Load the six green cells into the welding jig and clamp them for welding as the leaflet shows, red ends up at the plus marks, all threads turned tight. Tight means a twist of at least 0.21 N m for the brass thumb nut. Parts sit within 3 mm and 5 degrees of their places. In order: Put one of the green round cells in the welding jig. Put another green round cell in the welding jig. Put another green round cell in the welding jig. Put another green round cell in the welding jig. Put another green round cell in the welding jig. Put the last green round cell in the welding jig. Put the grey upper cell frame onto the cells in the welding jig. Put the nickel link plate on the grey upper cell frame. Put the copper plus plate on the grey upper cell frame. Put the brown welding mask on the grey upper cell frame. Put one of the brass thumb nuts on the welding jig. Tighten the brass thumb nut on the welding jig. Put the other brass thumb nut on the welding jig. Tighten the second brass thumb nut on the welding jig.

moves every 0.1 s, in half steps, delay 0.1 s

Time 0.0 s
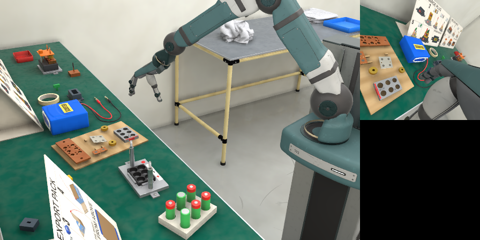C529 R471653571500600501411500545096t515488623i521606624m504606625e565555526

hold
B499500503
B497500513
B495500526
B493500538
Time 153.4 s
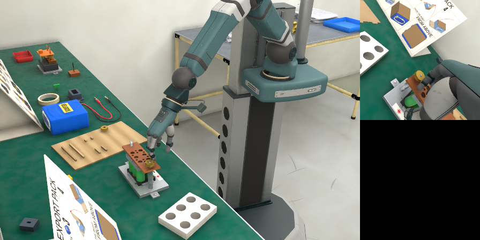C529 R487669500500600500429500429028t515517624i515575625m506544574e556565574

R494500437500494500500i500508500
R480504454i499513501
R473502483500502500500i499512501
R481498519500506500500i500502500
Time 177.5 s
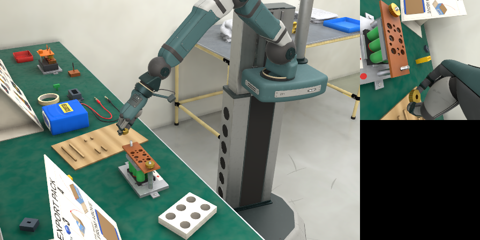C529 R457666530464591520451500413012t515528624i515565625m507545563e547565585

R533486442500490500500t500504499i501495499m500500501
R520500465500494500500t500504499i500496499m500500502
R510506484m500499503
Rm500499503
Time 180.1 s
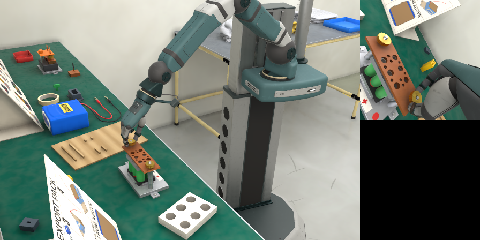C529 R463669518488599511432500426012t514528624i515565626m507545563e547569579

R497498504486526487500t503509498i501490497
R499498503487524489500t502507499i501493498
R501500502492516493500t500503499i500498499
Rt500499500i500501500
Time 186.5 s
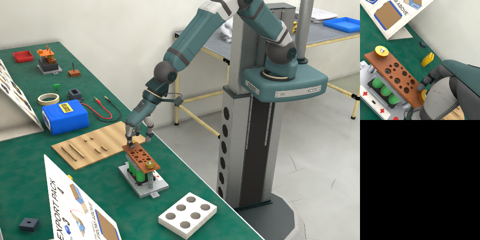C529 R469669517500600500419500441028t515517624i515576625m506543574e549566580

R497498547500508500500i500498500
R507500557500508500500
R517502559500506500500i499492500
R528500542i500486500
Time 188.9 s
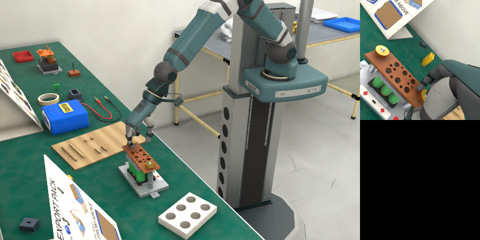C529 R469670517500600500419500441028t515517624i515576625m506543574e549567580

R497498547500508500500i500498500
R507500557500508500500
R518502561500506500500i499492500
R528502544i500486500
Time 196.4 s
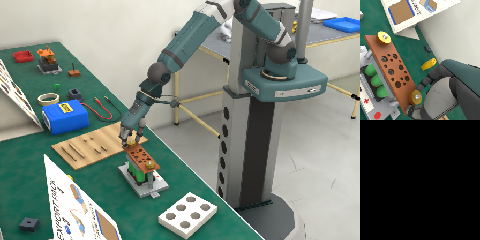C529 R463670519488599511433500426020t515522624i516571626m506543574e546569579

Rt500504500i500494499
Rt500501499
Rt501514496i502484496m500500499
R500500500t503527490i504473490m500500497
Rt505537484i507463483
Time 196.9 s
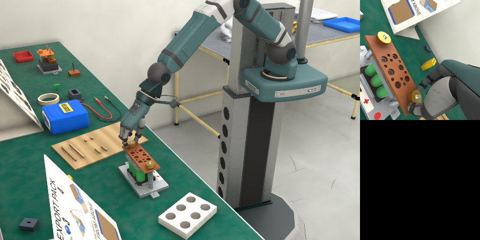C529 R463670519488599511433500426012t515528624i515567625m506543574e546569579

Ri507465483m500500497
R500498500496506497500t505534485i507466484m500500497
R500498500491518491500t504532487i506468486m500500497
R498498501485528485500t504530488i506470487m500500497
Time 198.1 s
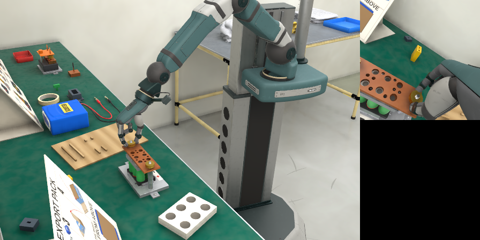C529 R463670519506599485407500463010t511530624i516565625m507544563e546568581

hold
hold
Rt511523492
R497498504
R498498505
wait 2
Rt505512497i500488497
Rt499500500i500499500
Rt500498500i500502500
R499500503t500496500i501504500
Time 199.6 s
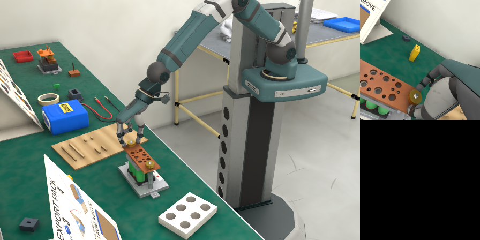C529 R463670519506599485407500464020t513523624i516572626m507544566e546568581

R500500500504494503500m500500505
R501500497512482505500
R502498495518472509500
R502498495519470510500m500500502
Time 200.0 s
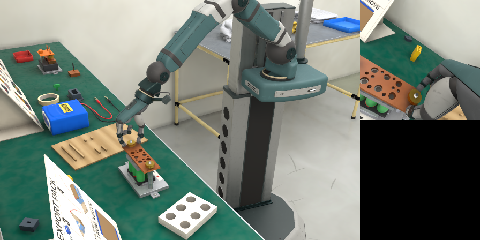C529 R463670519505599489409500458021t515522624i515572626m507544573e546569581

R503500496519470510500
R503500496518468513500
R504500498516468514500
R505500497516470514500
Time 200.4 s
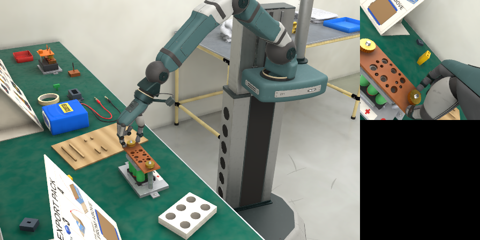C529 R463669519497600504422500438021t515522624i515571626m507543574e546569580

R504500498513476511500
hold
hold
hold
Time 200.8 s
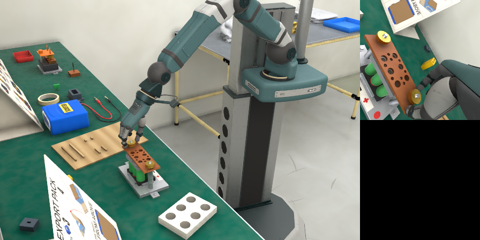C529 R463670519488599512433500426021t515522624i515571626m507543574e546569580

Rt500510500i500494500
hold
Rt500504500i500494500
Ri500497499
Rt501512496i502484495m500500498
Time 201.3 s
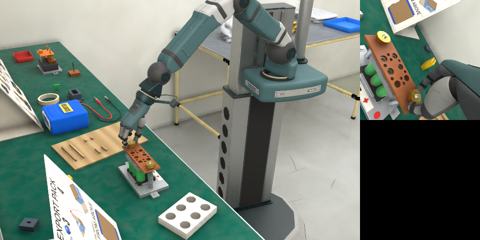C529 R463669519488599511433500426013t515528624i515568626m507543574e546569580

Rt503526491i505472490m500500497
Rt504535485i506464483
Rt504535484i505464482m500500497
R502500499496506497500i502464482m500500497
R500498500490518489500t506534484m500500497
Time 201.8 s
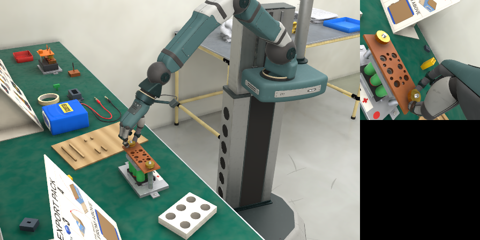C529 R463670519488599511433500426009t514530624i518566625m507544571e546569580

R497498504485528485500t506528488i503470487m500500497
R499498503484530486500t506524491i503473490m500500497
R499498503482532487500t507526490i503472489m500500497
R499500503480532488500t508528489i504470487m500500497
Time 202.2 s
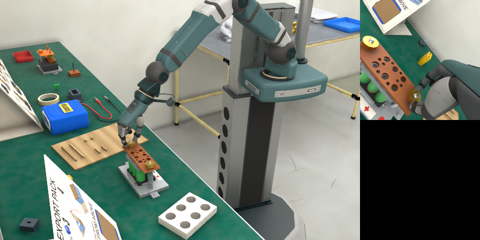C529 R463670519498600503421500439009t512531623i517566625m507544567e546569580

R499500503481532490500t509526490i505473489m500500497
R498500505481530490500t510524491i504475490
R498500505485524492500t512523492i504477491m500501498
Rt513522493i504478492
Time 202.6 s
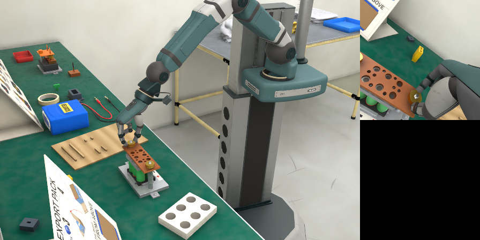C529 R463670519505599488409500459008t509531623i515565625m507544564e546569581

R501500502497504499500t513521493
Rt514521493
hold
Rt506511497i501489497
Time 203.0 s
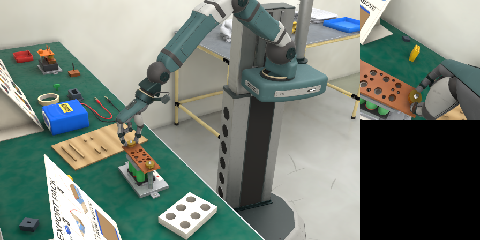C529 R463670519506599484407500464010t511530623i516565625m507545563e546568581

Rt496501500i499500500
Rt496498500i500502500
R499500503t497496500i500504500
Rt500492500i500506500m500499503
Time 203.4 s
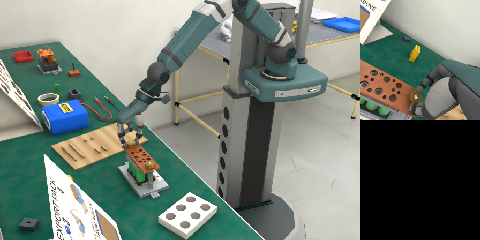C529 R463670519506599484407500464013t510528624i515567626m507545563e546568581

Rt503493500i500507500m500499506
Rt504496500i500502500
Rt504499500m499500506
R500494500t503498500i500501500m499500506
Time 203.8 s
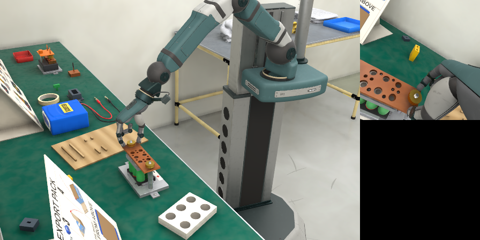C529 R463670519506599484407500464022t512521624i515574625m507544568e546568581

R500488500i500501500
R500478500503498501500
R499470498505494502500
R505450502505492504500t500489500i500511500m500500501
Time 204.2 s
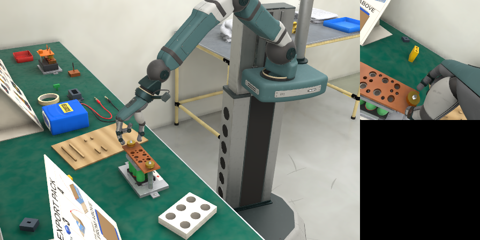C529 R463667519506599485407500464024t515520624i516574625m506543573e546567582

R515424508502494508500
R533416521498492514500t500490500i500510500
R553428538498488522500t500490500i500509500
R567440546499484528500t500490500i500508500
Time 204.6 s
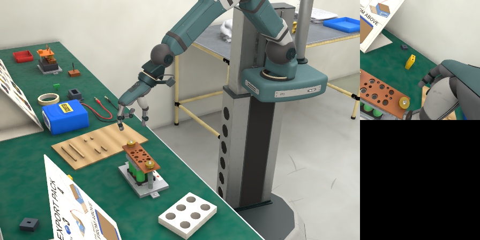C529 R466653522500599486409494458039t515510624i515585626m506543574e554559587

R572448548499484532500t500489500i500510500
R564458541499486528500t500492500i500508500
R548470531499490521500t500493500i500506500
R531482520500494513500i500503500
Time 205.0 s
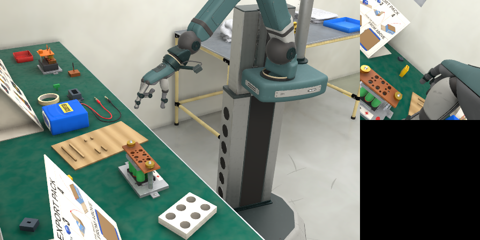C529 R479641531480597484418474449057t515498624i515596626m506543574e571546598

hold
hold
hold
hold
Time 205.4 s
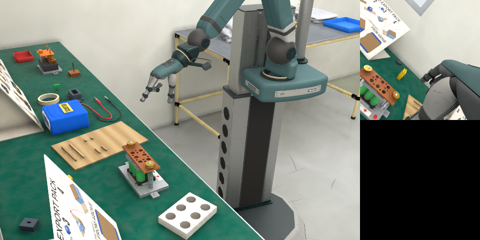C529 R483639534474595483421469447062t515494624i515599626m506543574e575544601

hold
R501498497
hold
hold
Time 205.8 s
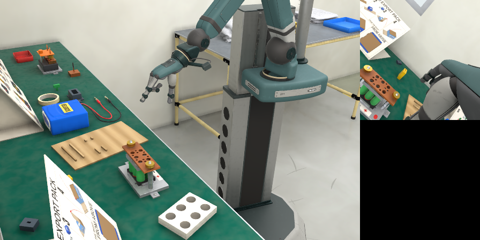C529 R483638534475595483421469447062t515494624i515599626m506543574e575544601

hold
hold
hold
hold
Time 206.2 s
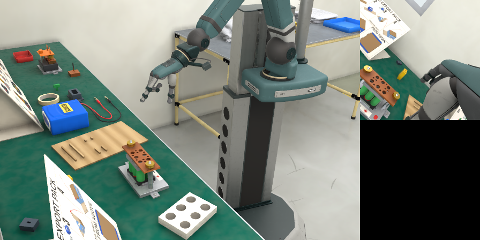C529 R483638534475595483421469447062t515494624i515599626m506543574e575544600

hold
hold
hold
hold
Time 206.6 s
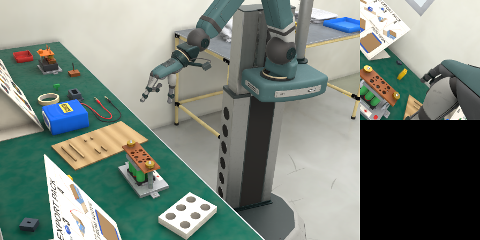C529 R483638534475595483421469447062t515494624i515599626m506543574e575544600

done
